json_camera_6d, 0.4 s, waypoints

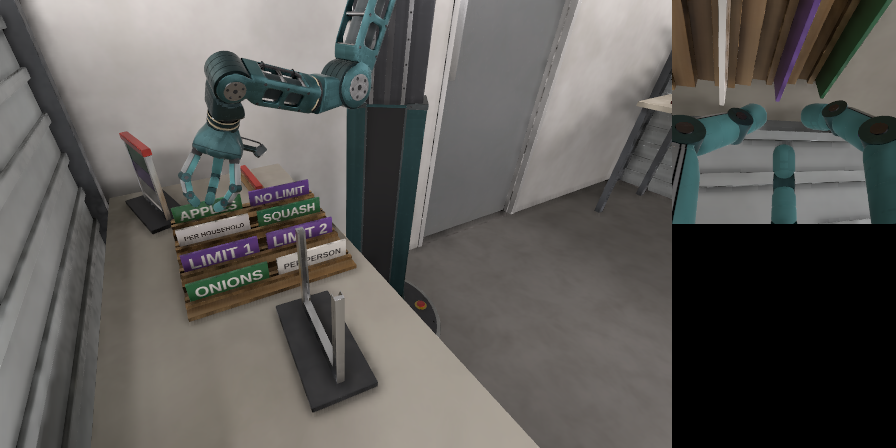R -257 -47 697, -27 94 21, 21 27 -94, 31, tips 0 -24 153, 21 12 152, -21 12 152. Base. Camera 519, -1 -83 -56
{"arm": {"position": [-0.257, -0.047, 0.697], "rotation": [0.941, 0.206, 0.268, 0.209, 0.268, -0.941], "gripper": 0.031, "thumb": [0.000, -0.024, 0.153], "index": [0.021, 0.012, 0.152], "middle": [-0.021, 0.012, 0.152]}, "base": [0.000, 0.000, 0.000]}

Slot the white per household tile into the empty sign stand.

{"arm": {"position": [-0.273, -0.040, 0.776], "rotation": [0.912, -0.103, 0.397, 0.394, 0.495, -0.774], "gripper": 0.031, "thumb": [0.000, -0.024, 0.152], "index": [0.021, 0.012, 0.152], "middle": [-0.021, 0.012, 0.152]}, "base": [0.000, 0.000, 0.000]}
